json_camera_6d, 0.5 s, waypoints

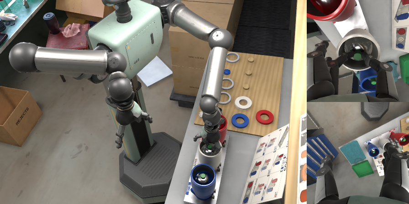R -76 105 1147, 11 63 77, 64 -64 43, 126, tips 0 -75 145, 23 74 147, 0 74 147, -23 74 147. L 273 210 1488, 12 63 76, 66 52 -54, 14, tips 0 17 143, 23 -77 145, 0 -15 146, -23 -78 145. Base. Camera 2300, -12 -63 -76
{"right": {"position": [-0.076, 0.105, 1.147], "rotation": [-0.763, -0.439, 0.474, 0.636, -0.640, 0.432], "gripper": 0.126, "thumb": [0.000, -0.075, 0.145], "index": [0.023, 0.074, 0.147], "middle": [0.000, 0.074, 0.147], "ring": [-0.023, 0.074, 0.147]}, "left": {"position": [0.273, 0.210, 1.488], "rotation": [0.738, -0.573, 0.356, 0.663, 0.521, -0.537], "gripper": 0.014, "thumb": [0.000, 0.017, 0.143], "index": [0.023, -0.077, 0.145], "middle": [0.000, -0.015, 0.146], "ring": [-0.023, -0.078, 0.145]}, "base": [0.000, 0.000, 0.000]}

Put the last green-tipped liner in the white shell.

{"right": {"position": [-0.077, 0.104, 1.148], "rotation": [-0.763, -0.439, 0.474, 0.636, -0.639, 0.432], "gripper": 0.126, "thumb": [0.000, -0.075, 0.145], "index": [0.023, 0.074, 0.147], "middle": [0.000, 0.074, 0.147], "ring": [-0.023, 0.074, 0.147]}, "left": {"position": [0.266, 0.168, 1.437], "rotation": [0.934, -0.334, 0.127, 0.335, 0.697, -0.634], "gripper": 0.000, "thumb": [0.000, -0.008, 0.130], "index": [0.023, -0.077, 0.145], "middle": [0.000, 0.022, 0.124], "ring": [-0.023, -0.078, 0.145]}, "base": [0.000, 0.000, 0.000]}
